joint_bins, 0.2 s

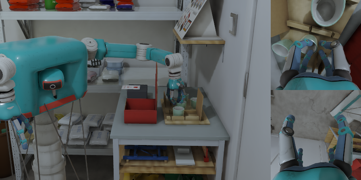R joints 50 87 -29 108 -83 103 125, 407 -437 173, 0 0 -100, 0 100 0, 126, tips 0 -73 123, 72 0 123, 0 72 123, -72 0 123. L joints 58 69 -49 90 -102 91 -56, 516 420 60, 7 7 -99, 5 -100 -7, 28, tips 0 21 123, 21 0 123, 0 -20 123, -20 0 123. Torso joints 353. Base. Camera 1211 -906 608, -55 77 -31, 81 58 0

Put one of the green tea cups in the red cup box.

128 128 128 128 128 128 128 255 128 128 128 128 128 128 128 128 128 128 128 128 128 128 128 128 128 128 128 37 128 124 128 124 128 128 128 132 128 132 128 128 128 128 128 128
